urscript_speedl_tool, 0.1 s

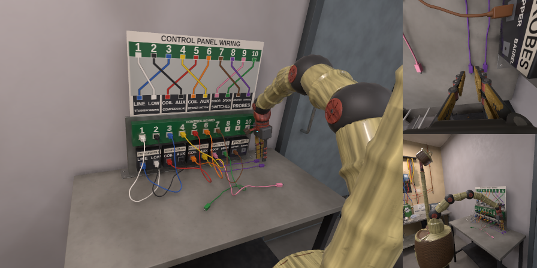R 354 545 1029, 20 98 8, -32 -1 95, 25. Base. Camera 612, 3 40 92, 100 -8 0

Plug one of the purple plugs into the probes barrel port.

speedl(in_tool([0.012, 0.004, 0.018, 0.00, 0.00, 0.00]), a=5)
rq_move(207)
set_base([0.000, 0.000, 0.00])
